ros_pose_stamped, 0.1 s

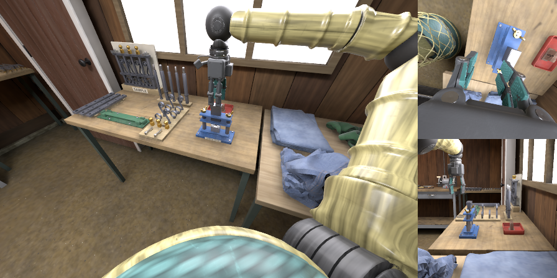R 607 -255 256, 1 0 -100, 76 -65 1, 51. Base. Head -21 42. Camera 128 -31 513, 69 -27 -67, -37 -93 0
pose: {position: {x: 0.6067, y: -0.2546, z: 0.2558}, orientation: {x: 0.907, y: 0.421, z: 0.003, w: 0.002}}
gripper: {position: 0.0507}
base: {forward: 0.0000, left: 0.0000, turn_left: 0.000}
head: {pan: -0.375, tilt: 0.739}

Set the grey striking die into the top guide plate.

pose: {position: {x: 0.5620, y: -0.2354, z: 0.2605}, orientation: {x: 0.907, y: 0.421, z: 0.001, w: 0.000}}
gripper: {position: 0.0796}
base: {forward: 0.0001, left: 0.0000, turn_left: 0.000}
